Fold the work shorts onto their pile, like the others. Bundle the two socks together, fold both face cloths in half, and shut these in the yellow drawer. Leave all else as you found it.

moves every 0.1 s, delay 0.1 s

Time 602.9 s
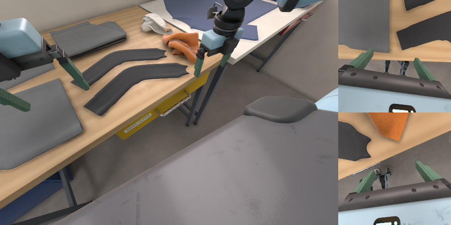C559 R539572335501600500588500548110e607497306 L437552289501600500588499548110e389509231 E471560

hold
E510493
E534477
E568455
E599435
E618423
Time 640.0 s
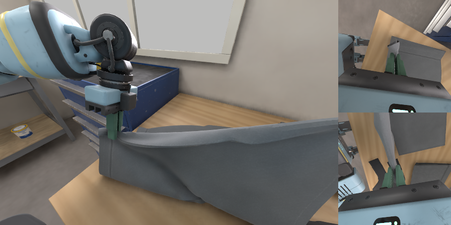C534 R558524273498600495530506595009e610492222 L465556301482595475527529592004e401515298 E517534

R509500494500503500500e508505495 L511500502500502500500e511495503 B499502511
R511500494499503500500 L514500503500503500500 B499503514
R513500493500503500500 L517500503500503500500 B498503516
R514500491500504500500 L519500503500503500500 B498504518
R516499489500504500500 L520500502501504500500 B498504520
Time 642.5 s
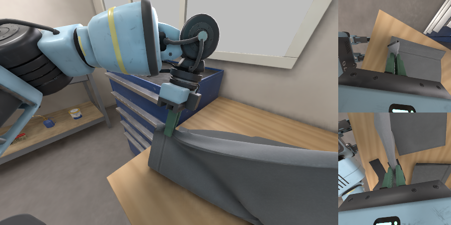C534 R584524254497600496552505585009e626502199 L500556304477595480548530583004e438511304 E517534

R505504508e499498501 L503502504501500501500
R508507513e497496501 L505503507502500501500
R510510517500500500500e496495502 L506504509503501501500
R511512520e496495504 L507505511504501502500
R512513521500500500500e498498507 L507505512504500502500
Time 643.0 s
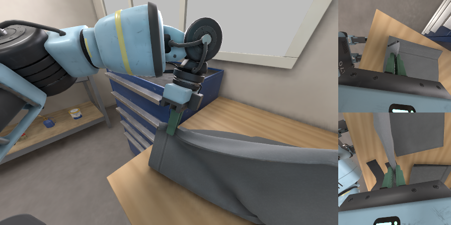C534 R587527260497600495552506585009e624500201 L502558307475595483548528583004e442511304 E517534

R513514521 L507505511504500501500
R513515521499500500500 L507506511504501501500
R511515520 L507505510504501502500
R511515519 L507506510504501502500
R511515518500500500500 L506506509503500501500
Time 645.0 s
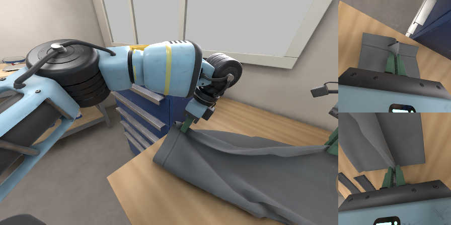C534 R608566297491599486551517584009e623515228 L514572324467594505549513586004e458517304 E517534

R501506503
hold
L500500500
hold
hold
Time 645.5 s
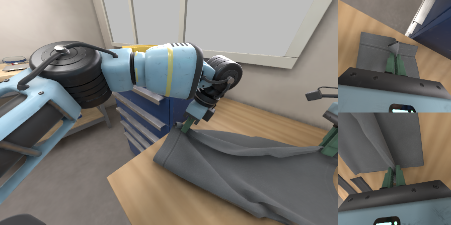C534 R609568298491598485551517584009e622515229 L514573324467594505549513586004e458517304 E517534

E488504
E462513
E431523
E412529
E413529
E437521
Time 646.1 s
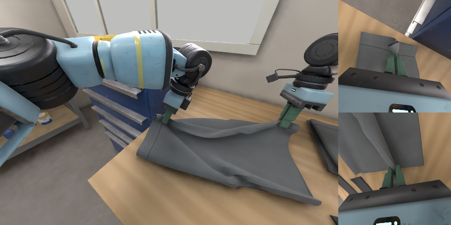C538 R590567322495598483530517594009e619514258 L492571326466594498528513595004e442516292 E504539

hold
hold
hold
hold
hold
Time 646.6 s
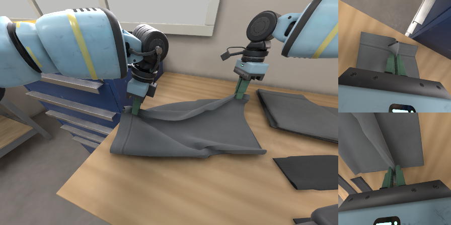C542 R567565339498598483509517598009e609512284 L470570322468594490507513599004e429514279 E491543

hold
R500502502499500500500 L500501501499500500500
R501505504498500500500 L501503502498500500500
R501509507497500500500 L501506504496499500500
R502511509496500500500 L502507505495499500500
R502512511495500500500 L502508507494499500500e515507504
R502513511495500500500 L502508507494499501500e518505503
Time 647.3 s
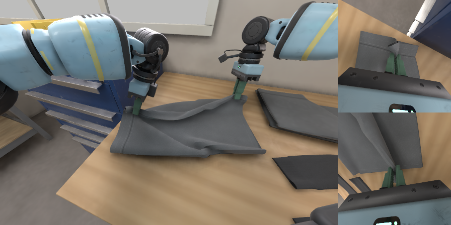C542 R568569343498597477509523597009e604515288 L471572324468593483506519598004e434517280 E491543

R502514511495500500500 L502508507494498501500e519507503
R502514511495500500500 L502508506494498500500e518508503
R501513511495500500500 L502508506494499500500e518510503
R501511511496500500500e485519512 L502506506494499500500
R500509508497499500500 L502505504495499500500
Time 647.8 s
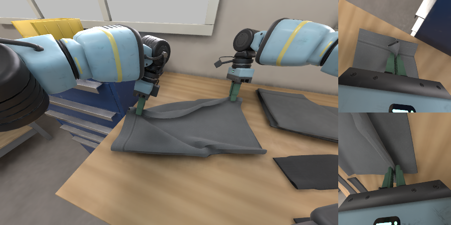C543 R568576349497595467509533594009e596522295 L472576327468590471504531595004e444522282 E491543

R502507505497500500500e495527508 L502504503497500500500e507504501
R501503502e500523504 L500502501499500500500e505504502
hold
L500500500
hold
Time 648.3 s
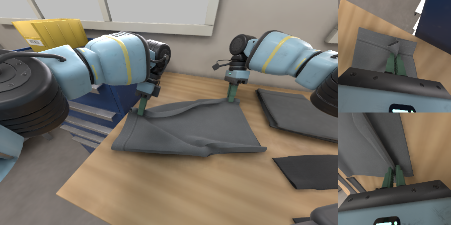C542 R569578351497593464508536593009e594530297 L472578328468589468503535594004e447525282 E491543

hold
R500500500500500500536 L500500500499500500540
hold
hold
hold
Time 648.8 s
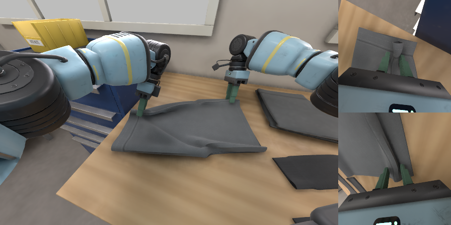C542 R569578351497593464509536593045e594530297 L472578328468589467503536593041e447525283 E491543

hold
hold
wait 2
R500499505503500500500 L502499503503500499500
R501499510506500500500 L503498506505500498500
R501497514510500499500 L504496509507501496500
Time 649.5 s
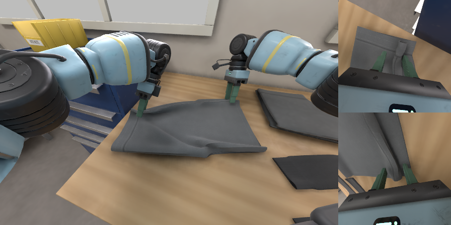C543 R569578352497594467509533594045e594530297 L473578329469590470503533594044e447524282 E491543

R502496516513500499500 L506495511510501495500
R503493516515500499500 L506493511512501495500
R503491514516500499500 L505490509513501494500
R501490510514500499500 L504489506511501494500
R501489505511500499500 L503488503509501494500
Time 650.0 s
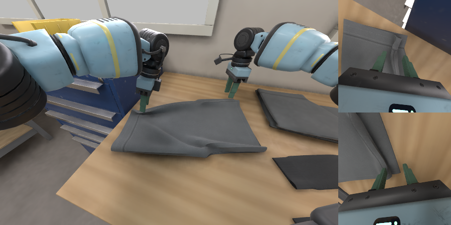C542 R570574360499600494509506599045e601526293 L476573335479597491507511599044e438517281 E491543

R502487500506500500500 L504487500506501494500
R503484495 L505484496503500494500
R503482491 L506483492501500494500
R504480487 L507481490501500494500
R505478483 L507479487501500494500
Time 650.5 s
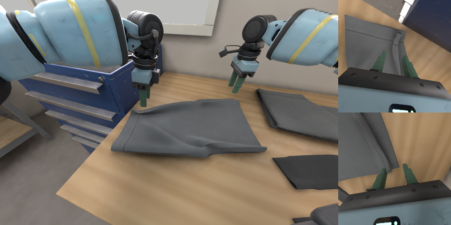C543 R572566357500600500509500600045e607521289 L479564332490599497509503600044e431512278 E491543

R505476480 L508478484501500494500
R506475477 L508478483502500495500
R505476477e515495487 L507480482501500496500
R504481481 L506483485501500496500
R503487486 L504489489500500497500e493490493
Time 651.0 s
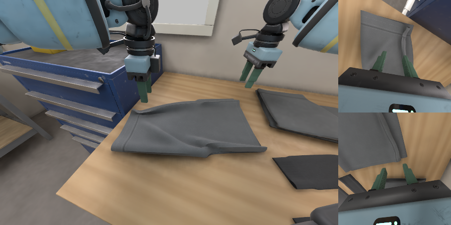C542 R574553346500600500509500600045e614517282 L483553323499600500509500600044e425506275 E491543

R501493492 L502494494e497494496
L500498498
hold
hold
hold
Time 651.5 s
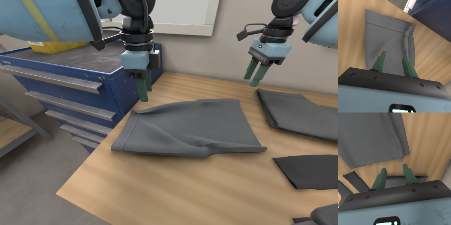C543 R575551344500600500509500600045e615517281 L483551322500600500509500600044e424504273 E491543

R501500500
R502499500
R504498500
R506496499501500499500
R508495498
R509494498501501498500e504495494
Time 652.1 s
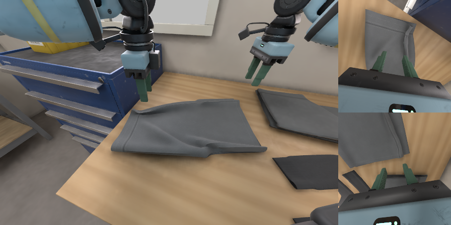C542 R577550343501600501509499600045e616516280 L483551322500600500509500600044e424504274 E491543

R511493498501501498500e504492493
R513492497502501498500e505491492
R515491496502501498500e506492491
R517490495501501497500e506492490
R519489495501501497500e507492488
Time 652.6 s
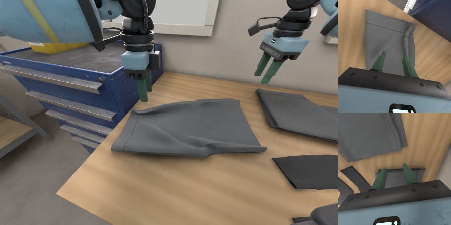C542 R584546342504600503511496599045e619512276 L483552322500600500509500600044e424504274 E491543

R520489494502501497500e508492487
R521489493502501498500e509493486
R523489491501502498500e509492485
R525489490501502497500e509492484
R525488489502502497500e510493483
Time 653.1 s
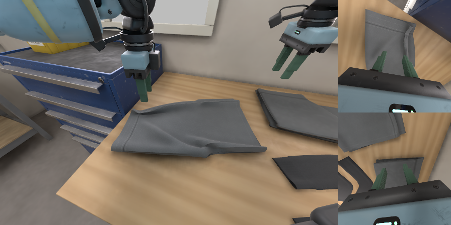C542 R595540338509599506513493599045e624508268 L483552322500600500509500600044e424505274 E491543

R526489488e510493482
R527490487501502499500e511495481
R528491485501502499500e512497479
R528493484501502499500e511497480
R527494483e511499479
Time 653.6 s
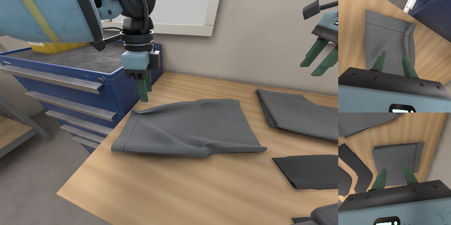C542 R610535331512599508516490598045e630506257 L483552322500600500509500600044e424505274 E491543

R527495482500501500500e512502479
R526497481500502500500e512503479
R525500480499501501500e511503479
R524502480499501502500e511505479
R523504481500500503500e511508480
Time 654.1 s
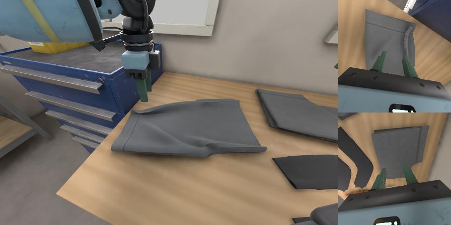C542 R624533320511599508519490598045e637508245 L483552322500600500509500600044e424504274 E491543

R520507482500499503500e511510481
R518509482499499503500e510511483
R515511483499498504500e510513484
R512513484499497505500e509515486
R510515486499497505500e508515488
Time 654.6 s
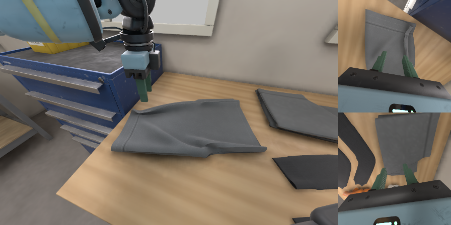C542 R634538311504600508517492598045e642515235 L483552322500600500509500600044e424505274 E491543

R507515487498496505500e508518490
R503516489499495505500e507518492
R500517492499494505500e506519494
R497517494499492506500e505519497
R494517496499492506500e504518498
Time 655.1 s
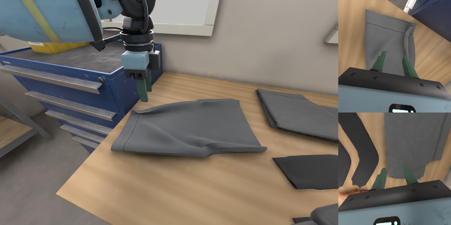C542 R636546305493600506508495599045e646525232 L483552322500600500509500600044e424504274 E491543

R491517497499491505500e503517501
R489515499500490505500e503519503
R487514501500490505500e502518505
R484512503500489504500e501517508
R482511504500488504500e500515510
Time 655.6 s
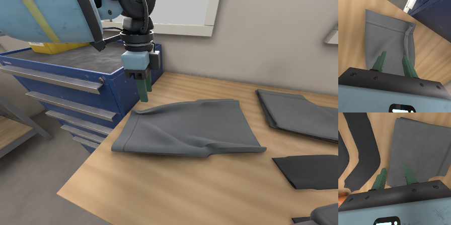C542 R631555304482598503491495599045e647535234 L483552322500600500509500600044e424505274 E491543

R481509505501488504500e500512511
R480507506501488503500
R480505506501487502500
R479503506501487501500e498508514
R479501506502487501500e497503513 Le500498499
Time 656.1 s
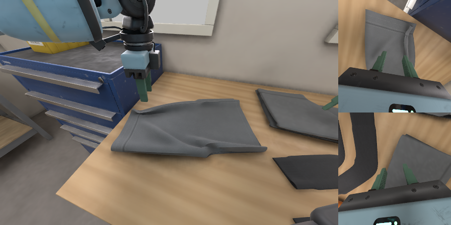C543 R620559307477597500468493594045e646541241 L483551322500600500509500600044e424504273 E491543

R479500506502487500500e497502514
R478498506502487500500e495501515 Le500500499
R478497506502488499500e496500515
R480496505502488499500e496498515
R482495504501488498500e496496514
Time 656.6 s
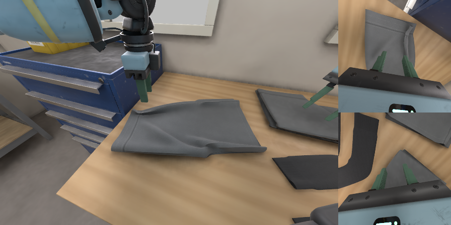C543 R609558310478598498447490584045e644541248 L483552322500600500509500600044e424504273 E491543

R483494503502489498500e495494514
R484494503502489497500e496494512
R485493503502490497500e496492512
R486492502502490497500e496492510
R487493501502491497500e495491509 Le500500500
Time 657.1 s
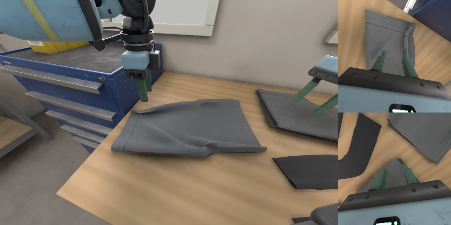C543 R600555312483599497430490571045e641538255 L483552322500600500509500600044e424504273 E491543

R488493501502492496500e494490507
R490493501501492496500e494490509
R491493500501493496500e495491507
R492493500502494497500e496491505
R493493500502494497500e496490504
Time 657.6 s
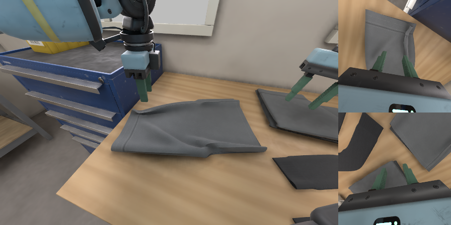C542 R595551312490599497420494560045e639533258 L483552322500600500509500600044e424504273 E491543

R494494500501494497500e496490504
R495495500501495497500e496493505
R496495499501496497500e497493503
R497496499501497497500e498493501
R497496499501497498500
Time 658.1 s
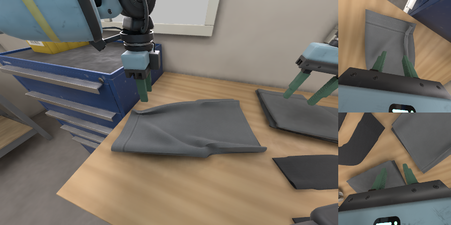C542 R592548312497600499414498551045e637528260 L483552322500600500509500600044e424504273 E491543

R497496500500498498500
R498497500500498499500
R499498500500499499500
hold
hold
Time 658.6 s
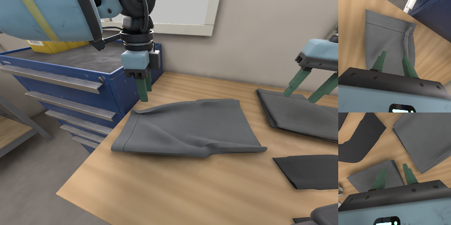C542 R590546312500600500412500548045e636527261 L483551322500600500509500600044e424504273 E491543

R500500500
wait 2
R495501502500499500503 L502501498500497500503
R490502505500498500504e496495505 L504502496500494500505
R484503508500497500500e493494509 L507502494500490500500
R480504509501496500504e490495513 L509503492501487500503
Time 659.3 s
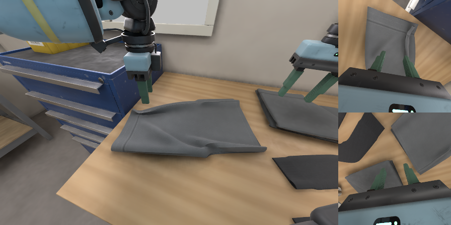C542 R587547314500600500411500546049e634525264 L485552320500600500500500600049e425503273 E491543

R476506511500496500500e488494515 L511504490501485500500
R474505512500496500503e486494517 L511503489500484499503e501503502
R473505513500496500500 L511504489500483499500e502504503
R473506513500496500503 L510505490500483500503e503504503
R473506513501495500500 L511503490500484500500
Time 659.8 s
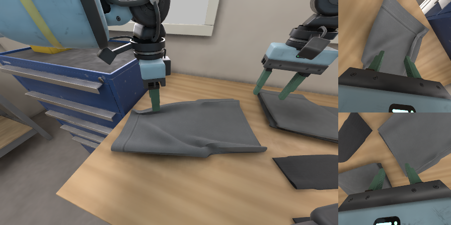C543 R574550320500600499408500540059e628523271 L490554315500600501473499596058e426503273 E491543

R474506513501495500503 L512504490500484500504
R474506513500496500500 L512504489500484500500e505502502
R474505513500496500504 L511504489500484500503e504506504
R473505513500495500500 L510504489500483499500
R473506512501495500503 L511504489500483499503
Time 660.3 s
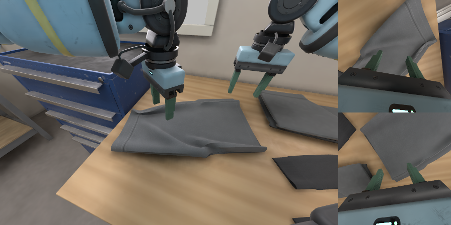C543 R558553328500600500405501531066e616521283 L497556309500600500442500582065e428504274 E491543

R473506512501496501500 L511504490500484500500e506502502
R474505513500496501503 L512504490500484500503e507507505
R474505513500495500500 L512504489500483500500e506504503
R473506513501495500503 L511504489500483500503
R473506512501496500500 L511503489500484500500
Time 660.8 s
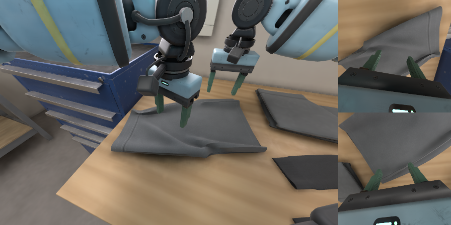C543 R544556335500600500402500522075e603521291 L503558303500600500420500560074e432505275 E491543

R474505513500496500503e475497511 L511504490500484500503e508500501
R474505513500496500500 L511504490500483499500e506501501
R473505513501496500503 L511504489500483499504e506503502
R473506513501495500500 L511503489500484500500e507501501
R474505513500495500503 L511504490500484500500e509500501
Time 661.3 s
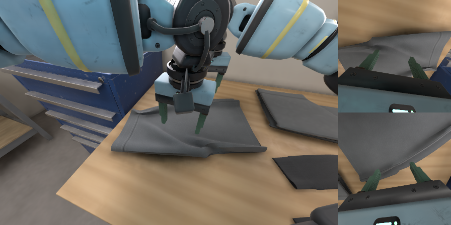C542 R529559342500600500401500514081e589520296 L509560297500600500405500532081e436505276 E491543

R476505511500496500500 L511504490500485500500e507503502
R478505510501497500500 L510503491500486500504e506508504
R483504508501497500500 L507502493500489500500
R488503506 L505502495500492500500
R494501503
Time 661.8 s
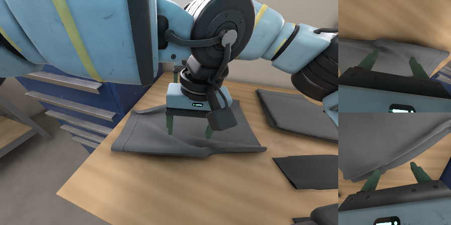C543 R519561347500600500400500508084e577521299 L514562293500600500400500509085e439507277 E491543

R498500501
R500500500500499500500
R500500500
hold
L500501500
R500504499 L500504500
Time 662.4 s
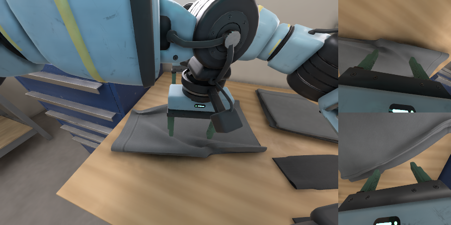C542 R518562347500600500400500507084e577521300 L514562293500600500400500508085e439507277 E491543

R500508498 L500509501
R500514497 L500514502
R499518496500501501500 L500518502
R499522495 L500521502
R500522495 L500522502
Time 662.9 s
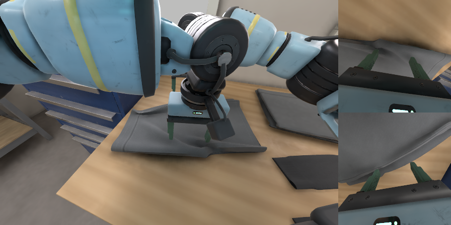C542 R518567346500600500400500508084e579524300 L514567294500600500400500508085e439510278 E491543

R500522494 L500522502
R499520495e505506500 L500520502
R500516496 L500515502
R500510498 L500511501
R500505499
